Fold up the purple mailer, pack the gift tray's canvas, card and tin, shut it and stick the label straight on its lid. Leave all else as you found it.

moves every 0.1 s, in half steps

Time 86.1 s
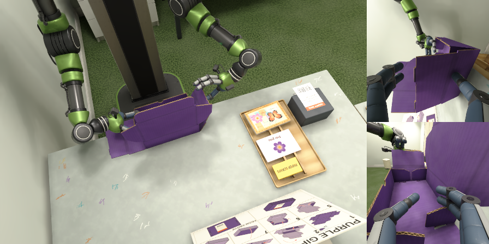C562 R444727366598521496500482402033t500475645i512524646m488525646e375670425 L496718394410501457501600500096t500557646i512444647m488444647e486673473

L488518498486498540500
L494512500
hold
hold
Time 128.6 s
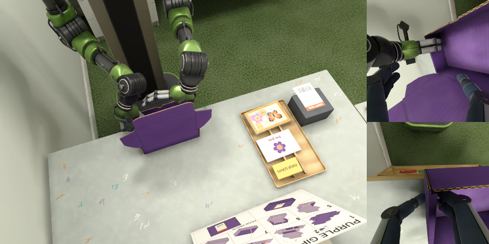C562 R433739366517597486592489538003t500489642i512510645m488509645e378673442 L461707369422558478562573471114t500567645i512436647m488436647e477673470

R482500430500504500500 L578458548462586421500t500498501
R482500430i500489496 L579454547468586417500
R481500432498504499500 L579448540473584414500
R482500430498504499500 L579444536478582410500
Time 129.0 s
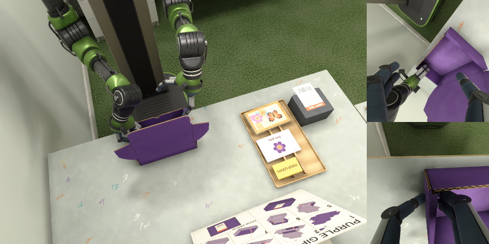C562 R430739355517597486592489537003t500489642i512511645m488509645e382672436 L475700377451587496563533429113t500566646i512436647m488436647e477673472

R484500442 L581442530485576410500
R490500463 L584440527490568412500
L572448523495552430500
L545464516498532457500
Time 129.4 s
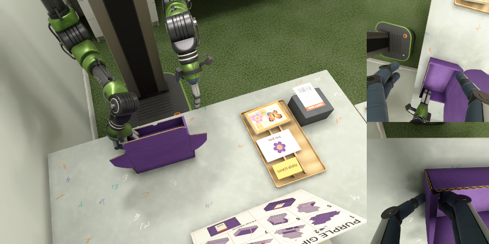C562 R429739349517597486593489536003t500489642i512511645m488509645e384671432 L489691381494600501541503409113t500566646i512436647m488436647e476673473

L520484509498514480500
hold
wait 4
Rt500512494i500494498m500489495
Rt500501500i500499500m500499500
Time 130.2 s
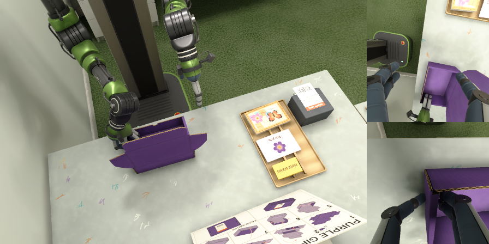C562 R429739349517597485593489536003t500489642i512511645m488509645e384671432 L491690381499600500537501407113t500566646i512436647m488436647e476673474

Rt500499500i500501500m500501500
Rt500498500i500503500m500503500
Rt500497500i500504500m500503500
Rt500493501i500507500m500510500
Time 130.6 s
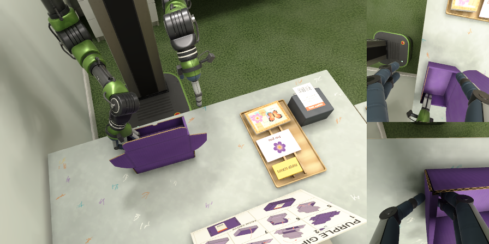C562 R429739349517597485593489536010t500486642i512514645m488512646e384671432 L491690381499600500537501407113t500566646i512436647m488436647e476673474

Rt500489502i500507501m500510500 L499498502
Rt500493502i500506501
Rt500496502i500504501m500504501
Rm500502501
hold
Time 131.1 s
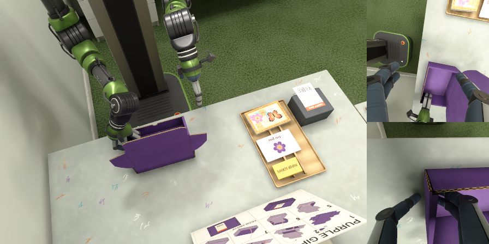C562 R429739349517597485593489536027t500477645i512521646m488522647e384671432 L491690382499600500537501407113t500566646i512436647m488436647e476673474

hold
R499478502
R499442502501502498500
R497406501499502496500
R497386501500502494500
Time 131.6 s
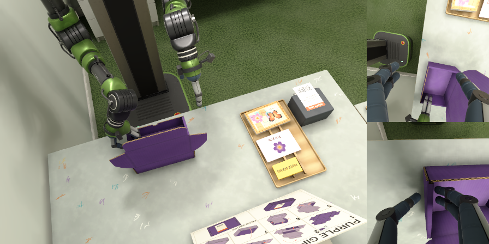C562 R429732349518597485593488535027t500477645i512521646m488522647e383671432 L491690381499600500537501407113t500566646i512436647m488436647e476673474

R482390498501504490500
R456406491500506481500t500499500
R429422484499510472500
R414432481497512465500
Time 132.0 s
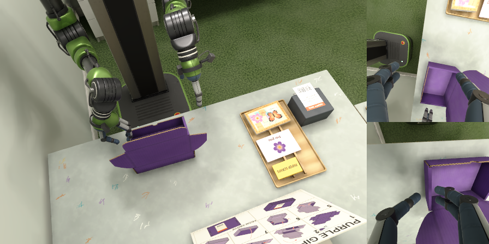C562 R424715347526595484592480532028t500477645i512521646m488522647e380672434 L491690381499600500537501407113t500566646i512436647m488436647e476673474

R409434481493514459500
R410434486489512458500
R425444491488510466500
R453462494492506480500
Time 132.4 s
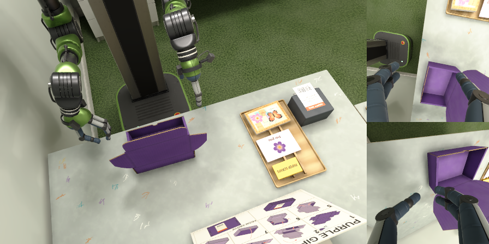C562 R409705344546586478588461527028t500476645i512521646m488522647e373673440 L491690381499600500537501407113t500566646i512436647m488436647e476673474

hold
R496494501499502497500
hold
hold
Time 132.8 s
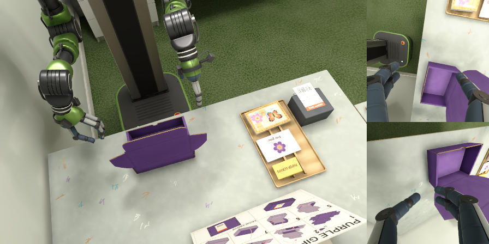C562 R407703344548584476587458527028t500476645i512521646m488522647e372673441 L491690381499600500537501407113t500566646i512436647m488436647e476673474

hold
R497500501
R497500501 B500501500
R496500501 B501502500
R493498502 B501503500
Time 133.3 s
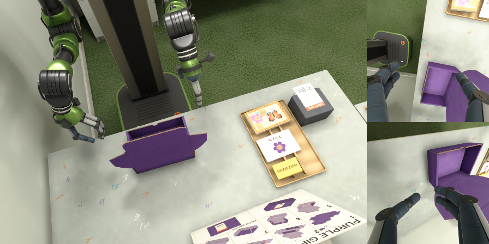C562 R407703344549584476587458527028t500476645i512521646m488522647e373673442 L491690382499600500537501407113t500566646i512436647m488436647e476673474

R490498503 B502504500
R489498502 B502505500
R486498504 B502506500
R484500503 B502506500
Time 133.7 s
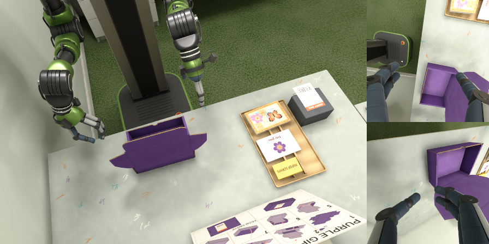C562 R407703344549584476587458526028t500476645i512521646m488522647e374673442 L493690381499600500537501407113t500566646i512436647m488436647e478673474

R482498504 B503507500
R480498504 B503508500
R478498503 B503509500
R475500504 B504509500
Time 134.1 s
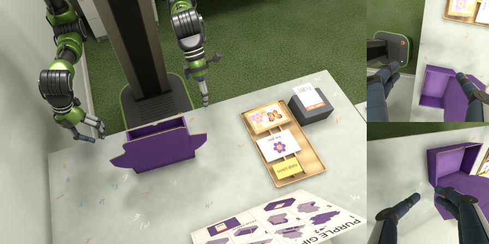C562 R407703344549584476587458526028t500476645i512521646m488522647e377673443 L497690381499600500537501407113t500566646i512436647m488436647e482673474

R473498503 B504510500
R472500503 B504511500
R470498502 B504512500
R468498506 B505512500
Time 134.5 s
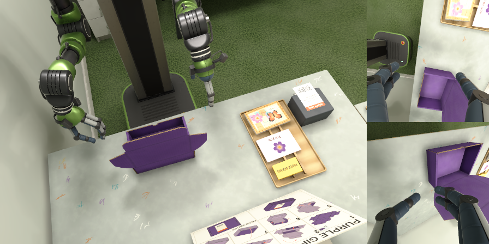C562 R408703344549584476587458526028t500476645i512521646m488522647e381674443 L501690381499600500537501407113t500566646i512436647m488436647e487673473

R466498505 B505512500
R465500505 B505513500
R463500504 B505514500
R461498503 B506514500
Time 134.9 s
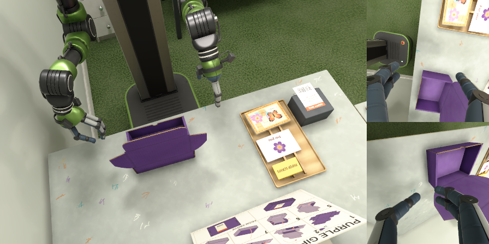C562 R408703344549584476587458526028t500476645i512521646m488522647e387674444 L507690380499600500537501407113t500566646i512436647m488436647e493673473

R462498506 B506514501
R461498503 B506515501
R458500505 B506516500
R456498504 B506516500
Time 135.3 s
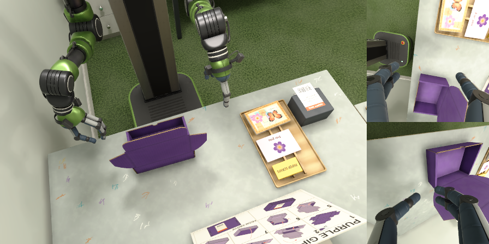C562 R408703343549584476587458527028t500476645i512521646m488522647e393674444 L514690380499600500538501407113t500566646i512436647m488436647e499673473

R456498506 B506516500
R456498504 B506516500
R456498506 B506517500
R454500503 B506517500
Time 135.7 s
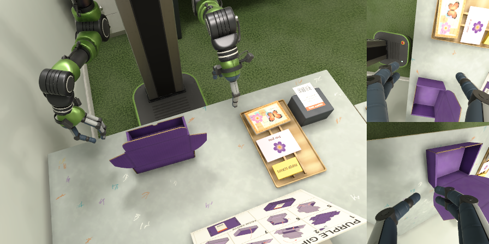C562 R408703344549584476587458527028t500476645i512521646m488522647e400674444 L521690380499600500538501407113t500566646i512436647m488436647e507673472

R454498505 B507517500
R454498505 B507517500
R454498505 B506517500
R454500503 B506517500
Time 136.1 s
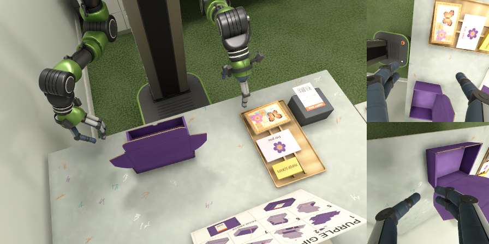C562 R408703343549584476587458527028t500476645i512521646m488522647e407674444 L529690379499600500538501407113t500566646i512436647m488436647e514673472

R456498506 B507516500
R456498506 B507516500
R456500504 B506516500
R454500503 B506517501
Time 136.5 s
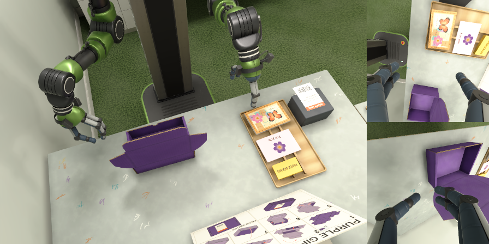C562 R408703343549584476587458527028t500476645i512521646m488522647e414674442 L536690378499600500538501407113t500566646i512436647m488436647e522673471

R456498506 B506516501
R458498506 B506516500
R458498505 B506516500
R458498505 B506515500
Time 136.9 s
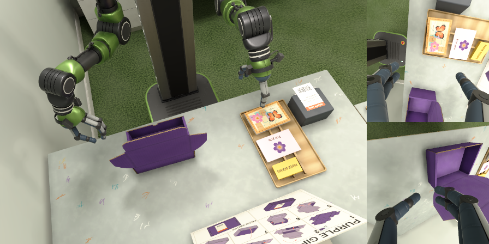C562 R408703344549584476587458527028t500476645i512521646m488522647e420674441 L544690378499600500538501407113t500566646i512436647m488436647e529673471

R461498503 B506514500
R461498503 B505514500
R461500503 B505514500
R463498504 B505513500
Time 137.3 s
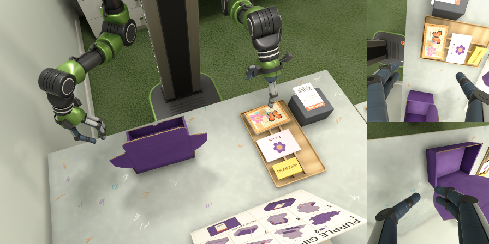C562 R408703343549584476586458527028t500476645i512521646m488522647e426673439 L550690378499600500538501407113t500566646i512436647m488436647e535673470

R466498505 B505513500
R467498503 B505512500
R469500504 B504512500
R471498505 B504511500
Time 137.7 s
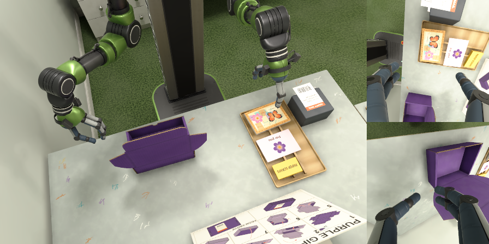C562 R408703343549584476587458527028t500476645i512521646m488522647e430673437 L556690378499600500538501407113t500566646i512436647m488436647e541673470

R473498505 B504510500
R473498505 B504509500
R476500502 B503508500
R478500503 B503508500
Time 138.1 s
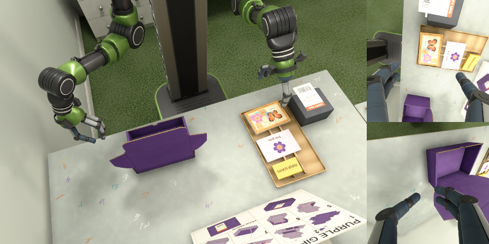C562 R408703343549584476587458527028t500476645i512521646m488522647e433673436 L560690377499600500538501407113t500566646i512436647m488436647e545673470

R480498504 B503507500
R482498504 B502507500
R486498504 B502505500
R488498504 B502505500
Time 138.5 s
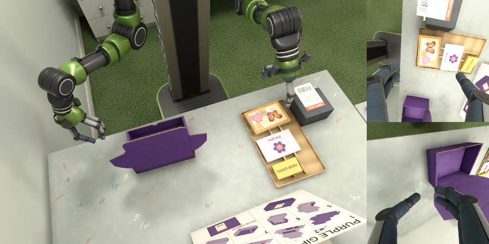C562 R408703344549584476587458527028t500476645i512521646m488522647e435673435 L563690377499600500538501407113t500566646i512436647m488436647e548673470

R489498502 B502504500
R491500501
R495498502 B501501500
R495498502
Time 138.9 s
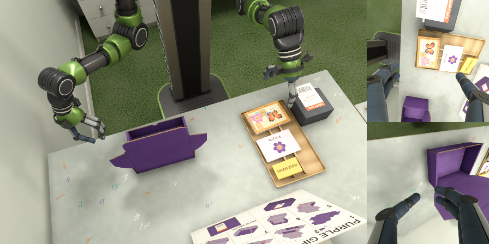C562 R407703343549584476587458527028t500476645i512521646m488522647e436673434 L564690377499600500538501407113t500566646i512436647m488436647e549673470

hold
hold
hold
hold
R501504503e500506500 L501506503e501506498
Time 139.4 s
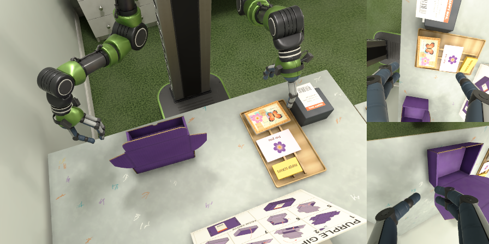C562 R407703343549584476587458527028t500476645i512521646m488522647e436673434 L564690377499600500538501407113t500566646i512436647m488436647e549673469

R501518503e500520500 L501518503e501520498
R501536503e500538500 L501538503e500538500
R501554503e500550500 L501554503e499550502
R501564503e501556503 L501564503e499556504
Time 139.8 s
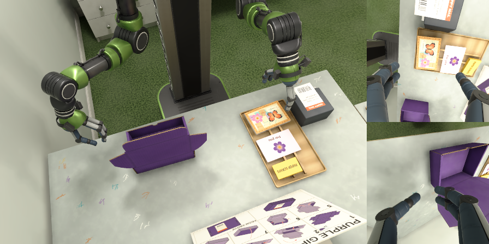C562 R407709343549584476587458527028t500476645i512521646m488522647e436677434 L564696377499600500538501407113t500566646i512436647m488436647e549678470

R499564502e501556503 L499564502e499556504
R499558502e500556500 L499558502e500556500
R499556502e500556500 L499556502e500556500
R501552503e501556498 L501554503e501556498
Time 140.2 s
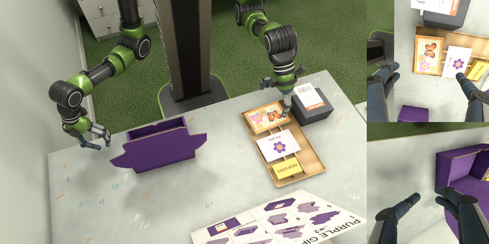C562 R407720343549584476587458527028t500476645i512521646m488522647e436687434 L564707377499600500538501407113t500566646i512436647m488436647e549687470

R501554503e500556500 L501554503e501556498
R501548503e499556497 L501548503e501556496
R501536503e498550495 L501536503e501550492
hold
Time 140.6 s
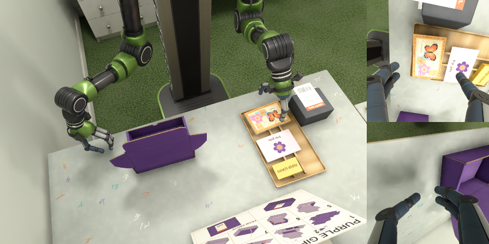C562 R407727344549584476587458527028t500476645i512521646m488522647e436696434 L564714377499600500538501407113t500566646i512436647m488436647e549696470

R500506500
hold
hold
hold
hold
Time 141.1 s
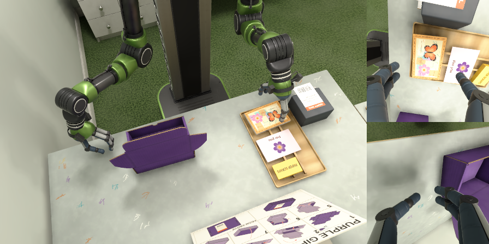C562 R407728343549584476587458527028t500476645i512521646m488522647e436698434 L564715377499600500538501407113t500566646i512436647m488436647e549698469

L499542504
R501498503 L499582504500502500500
L500606506
L500602506500502500500
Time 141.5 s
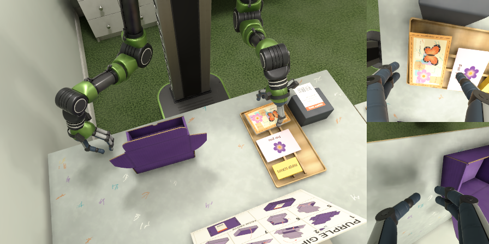C562 R407728343549584476587458527028t500476645i512521646m488522647e436698434 L564727377499600501537501407113t500566646i512436647m488436647e549699474

L500586506
L501568504
L499542502
L499520502500500500500
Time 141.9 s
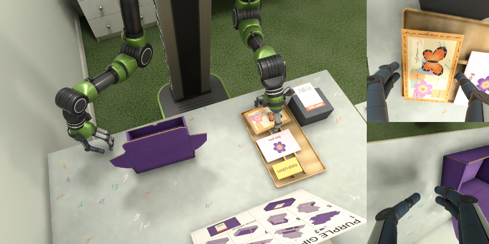C562 R407728343549584476587458527028t500476645i512521646m488522647e436698434 L564737378499600501537501407113t500566646i512436647m488436647e548699477

hold
hold
L501500503
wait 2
Lt500496500i500504500m500503500
Lt500489500i500512500m500511500
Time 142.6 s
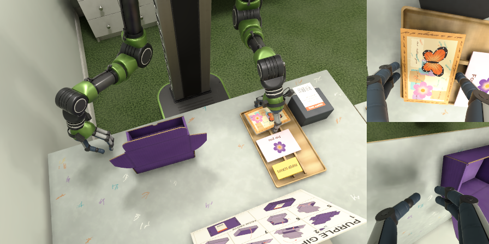C562 R407728343549584476587458527028t500476645i512521646m488522647e436698434 L564738378499600501537501407109t500564646i512438647m488437647e548699478

Lt500489500
Lt500489500i500512500m500511500
Lt500499500i500501500m500499500
Lt500496501i500503501m500501500
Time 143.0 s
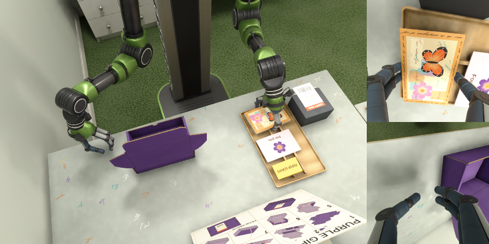C562 R407728343549584476587458527028t500476645i512521646m488522647e436698434 L564738378499600501537501407099t500559645i512443646m488443647e548699478

Lt500492501i500505501m500504501
Lt500490501i500508501m500506501
Lt500490501i500509501m500508501
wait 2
L501486503
L499470502
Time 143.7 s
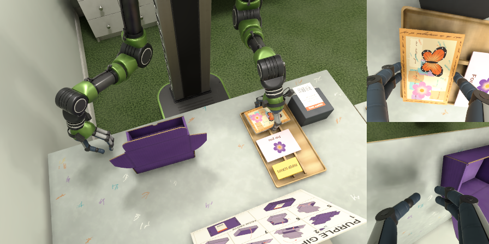C562 R407728343549584476587458527028t500476645i512521646m488522647e436698434 L564738378499600501537502407098t500558645i512443647m488443647e548699478

L491432501498500499500
L477400500
L439398498498502499500
L401416497498504499500
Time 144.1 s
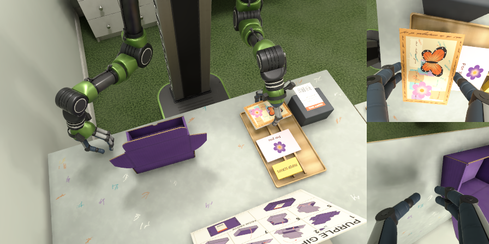C562 R407728343548584476587458527028t500476645i512521646m488522647e436698434 L560725377500600500537500407098t500558645i512443647m488443647e548699475

L372440496
L360450496500504500500
L357460492500504500500
L356466488
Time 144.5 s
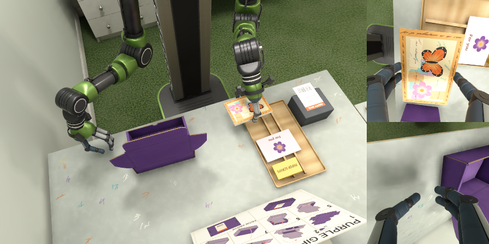C562 R407728343548584476587458527028t500476645i512521646m488522647e436698434 L539716376501600500534500406098t500558645i512443647m488443647e546698469

L354476481499504502500
L354482477501506503500
L353486472
L354488470501506503500
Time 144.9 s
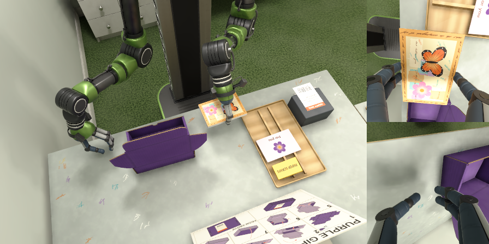C562 R407728343548584476587458527028t500476645i512521646m488522647e436698434 L514712373501600500532500405098t500558645i512443647m488443647e539696459

L354490468499504502500
L354492468499504502500
L359496461499504502500
L360502453499504502500
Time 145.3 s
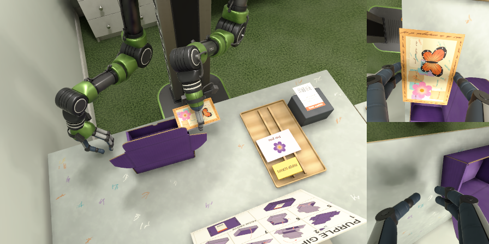C562 R407728343548584476587458527028t500476645i512521646m488522647e436698434 L490711367500600501530500405098t500558645i512443647m488443647e528692449

L366512441499504502500
L371518432499504502500
L376522425
L384528426497502501500
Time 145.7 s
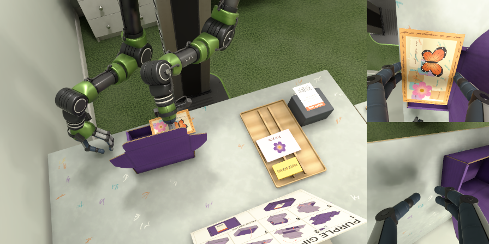C562 R407728343548584476587458527028t500476645i512521646m488522647e436698434 L468714356500600501528501404098t500558645i512443647m488443647e515682438

L418546448
L457568472
L487586494499500502500
L503592499501500503500
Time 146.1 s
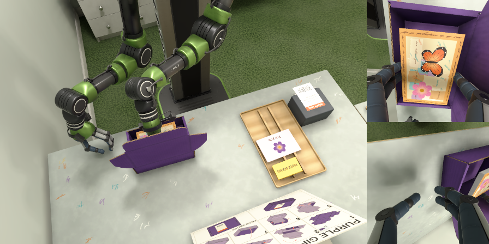C562 R407728343549584476587458527028t500476645i512521646m488522647e436698434 L457724349501600501527500404098t500558645i512443647m488443647e508676432

L504586501
L504578501
L501562503
L501546503
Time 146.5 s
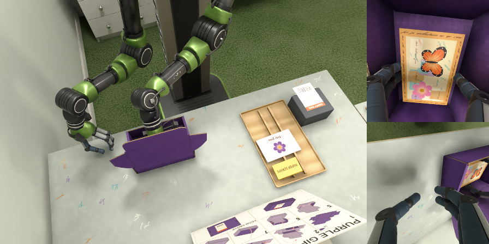C562 R407728343549584476587458527028t500476645i512521646m488522647e436698434 L458738349500600502527502404098t500558645i512443647m488443647e508676432

L501524503
L501510503
hold
hold
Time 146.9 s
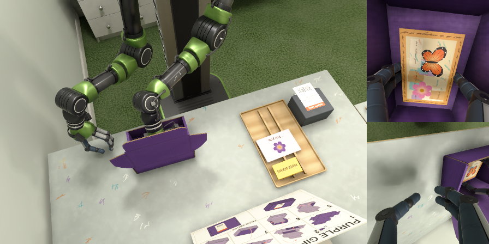C562 R407728343549584476587458527028t500476645i512521646m488522647e436698434 L458741349500600501527501404098t500558645i512443647m488443647e508676432

hold
Lt500495500i500505500m500504500
Lt500499500i500500501m500500501
Lt500502500i500498500m500498500
Lt500503500i500497500m500497500
Lt500504500i500497500m500496500
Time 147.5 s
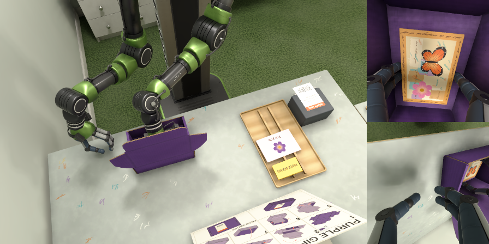C562 R407728343549584476587458527028t500476645i512521646m488522647e436698434 L458741349500600501527501404102t500560645i512441647m488441647e508676432

Li500497500
Lt500503500m500497500
Lm500498500
L501484503m500499500
L501454503
L501426503m500501500
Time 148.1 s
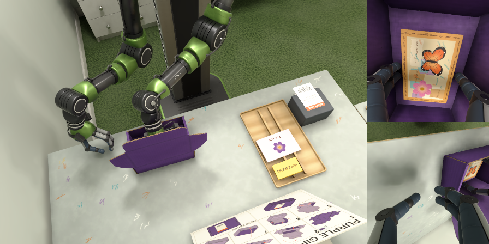C562 R407728343549584476587458527028t500476645i512521646m488522647e436698434 L458739349500600501527501404108t500563645i512438647m488438647e509676432

L499408502
L501406503
L501404503
L524412517
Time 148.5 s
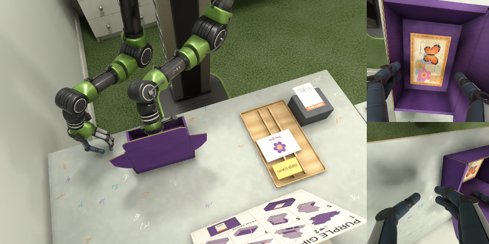C562 R407728343549584476587458527028t500476645i512521646m488522647e436698434 L458724349499600501527501404108t500563645i512438647m488439647e509676432

L564424541502500501500
L604440566504498499500m500500499
L629450581
L642458579504496499500
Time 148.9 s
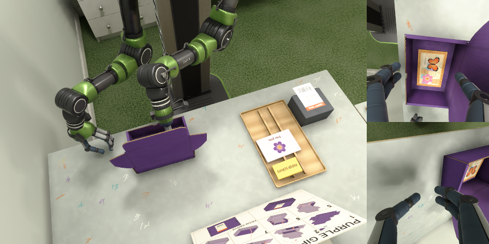C562 R407728343549584476587458527028t500476645i512521646m488522647e436698434 L471713357499600502528502404108t500563645i512438647m488439647e517683438

L650468569504496499500m500499500
L657482555504496499500
L662494539
L665502530502496501500
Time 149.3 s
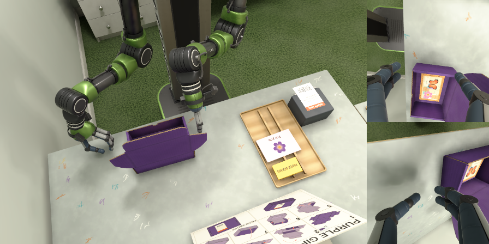C562 R407728343549584476587458527028t500476645i512521646m488522647e436698434 L495709367499600504530504405108t500563645i512438647m488438646e530692448

L665504524
R501498503 L666506522
L665508517501498498500
L661512499501496498500
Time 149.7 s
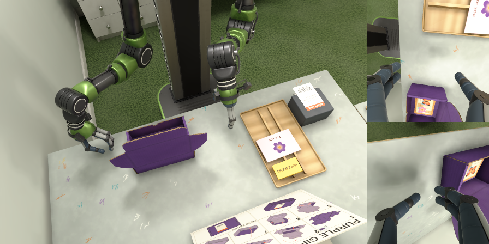C562 R407728343549584476587458527028t500476645i512521646m488522647e436698434 L523710370498600504531505405108t500563645i512438647m488438646e541696456

L654516471499496497500
L643518437
L629522409496498499500
L618524393494498498500
